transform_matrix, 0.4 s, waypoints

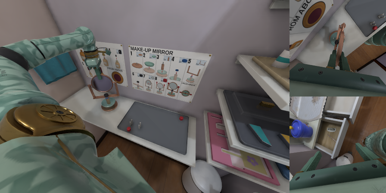R 261 -271 953, -4 -54 -84, -75 57 -33, 110. L 317 620 1156, 1 -3 -100, -61 -80 2, 12. Base. Head 42 41. Camera 106 57 1456, 56 51 -65, 67 -74 0
right matrix: -0.657 -0.752 -0.042 0.261 -0.619 0.571 -0.540 -0.271 0.430 -0.329 -0.841 0.953; gripper: 0.110
left matrix: 0.796 -0.605 0.010 0.317 -0.605 -0.796 -0.027 0.620 0.024 0.015 -1.000 1.156; gripper: 0.012
base: 0.000 0.000 0.000
head: 0.732 0.713

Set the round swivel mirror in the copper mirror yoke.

right matrix: -0.657 -0.752 -0.042 0.262 -0.619 0.571 -0.539 -0.271 0.430 -0.329 -0.841 0.953
left matrix: 0.796 -0.606 0.009 0.316 -0.605 -0.796 -0.026 0.620 0.023 0.015 -1.000 1.147; gripper: 0.006
head: 0.732 0.710
